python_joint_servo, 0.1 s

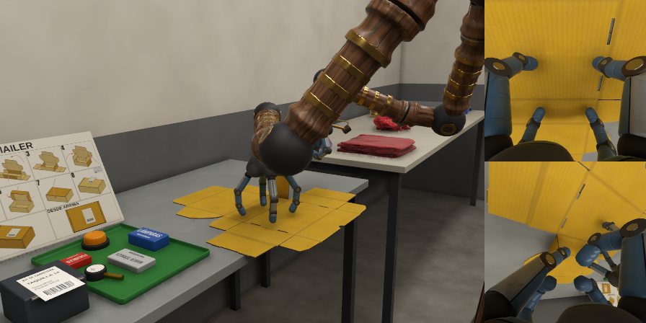R joints 68 30 -87 115 45 -98 -35, 578 -153 911, 11 32 -94, 32 89 33, 14, tips 0 0 179, 34 0 132, 0 34 132, -34 0 132. L joints 38 38 -88 96 38 -97 9, 583 54 810, 0 1 -100, -70 72 1, 130, tips 0 75 179, 75 -1 179, 0 -75 179, -75 -1 179. Torso joints 456. Base. Camera -123 1105 1255, 59 -77 -23, -80 -60 -2
right.servo_j([1.192, 0.519, -1.518, 2.014, 0.779, -1.702, -0.607])
right.gripper.move(0.014)
right.move_thumb(0.000, 0.000, 0.179)
right.move_index(0.034, 0.000, 0.132)
right.move_middle(0.000, 0.034, 0.132)
right.move_ring(-0.034, 0.000, 0.132)
left.servo_j([0.658, 0.655, -1.535, 1.682, 0.655, -1.687, 0.156])
left.gripper.move(0.130)
left.move_thumb(0.000, 0.075, 0.179)
left.move_index(0.075, -0.001, 0.179)
left.move_middle(0.000, -0.075, 0.179)
left.move_ring(-0.075, -0.001, 0.179)
torso.move(0.456)
base.move(0.000, 0.000, 0.000)

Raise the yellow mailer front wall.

right.servo_j([1.362, 0.496, -1.677, 2.112, 0.720, -1.711, -0.482])
right.gripper.move(0.015)
right.move_index(0.035, 0.000, 0.132)
right.move_ring(-0.035, 0.000, 0.132)
left.servo_j([0.635, 0.670, -1.530, 1.640, 0.665, -1.652, 0.150])
left.gripper.move(0.129)
left.move_ring(-0.075, -0.001, 0.178)
torso.move(0.457)
